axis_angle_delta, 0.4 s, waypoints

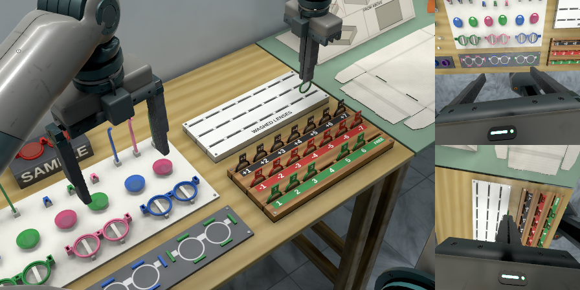R 602 -287 111, 1 -1 -100, -99 11 -1, 2. L 511 247 263, 0 0 -100, 0 -100 0, 128. Base. Camera 49 437 771, 56 -45 -70, -66 -75 -5

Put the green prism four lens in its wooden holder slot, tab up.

right position: -13.8 8.9 -1.6; rotation: 0.57 0.82 -0.03 0.7; gripper: 0.0
left position: 0.0 0.0 0.0; rotation: -0.79 -0.61 -0.07 0.1
base: 0.0 0.0 0.0
